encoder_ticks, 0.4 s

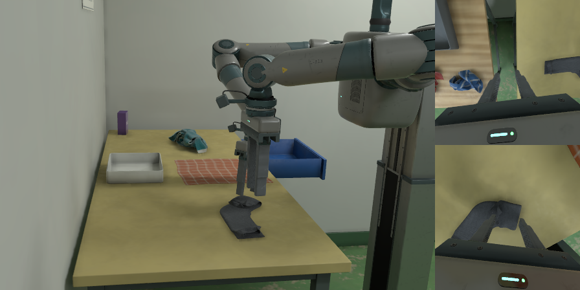R joints 91 11 -121 115 -110 60 -20, 468 15 181, 9 6 -99, -76 -64 -11, 67. L joints 114 67 -121 100 97 -80 36, 562 484 358, 0 0 -100, 10 -100 0, 44. Torso joints 790. Base. Camera 827 1478 708, -17 -96 -24, -99 16 4
3084,2176,675,3360,793,2735,1823,67,3342,2805,673,3189,3156,1139,2458,44,790,0,0,2048

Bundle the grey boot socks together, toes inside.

3046,2172,645,3350,720,2714,1857,67,3345,2805,674,3189,3157,1136,2458,44,788,0,0,2048
